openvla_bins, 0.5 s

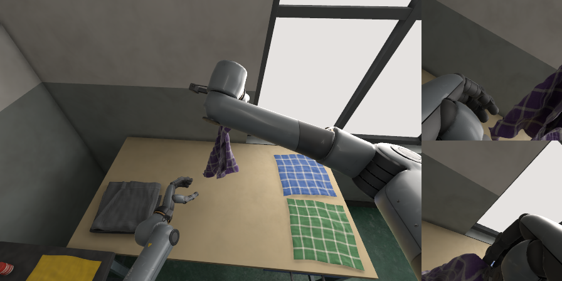R 67 -69 624, 1 70 72, 42 -65 63, 0, tips 17 42 122, 24 56 124, 6 58 125, -13 51 121. L -75 187 745, 80 -8 59, 47 70 -54, 42, tips 17 -18 123, 26 -76 125, 6 -76 125, -15 -77 121. Base. Head 5 45. Camera 1687, 0 -70 -72

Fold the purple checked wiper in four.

128 128 128 128 128 128 0 128 128 128 128 128 128 128 128 128 128 128 128 139 126 126 129 129 99 111 128 128 128 128 128 128 128 128 128 128 128 128 128 128 128 128 128
